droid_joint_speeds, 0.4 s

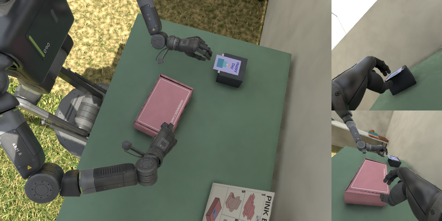R joints 46 40 -54 76 111 -60 -51, 479 -130 133, -18 38 -91, 41 87 28, 34, tips 15 22 124, 24 71 125, 7 71 125, -10 40 66, -22 39 60. L joints 41 45 -88 80 -67 -60 138, 568 274 88, 85 1 -53, -53 -1 -85, 20, tips 15 -29 124, 24 -65 125, 7 -64 125, -10 -40 66, -21 -39 60. Torso joints 377. Base. Camera 544 -383 1153, -7 32 -94, 96 29 3

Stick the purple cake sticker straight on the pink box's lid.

[0.03, -0.06, -0.02, -0.05, -0.02, -0.04, -0.02, 0.78, 0.000, 0.014, 0.000, 0.000, -0.014, 0.000, 0.000, -0.014, 0.000, 0.000, 0.000, 0.000, 0.000, 0.000, 0.000, 0.11, -0.25, -0.03, -0.48, -0.02, 0.10, 0.19, 0.79, 0.000, 0.000, 0.000, 0.000, 0.000, 0.000, 0.000, 0.000, 0.000, 0.000, 0.000, 0.000, 0.000, 0.000, 0.000, 0.002, 0.000, 0.000, 0.000]
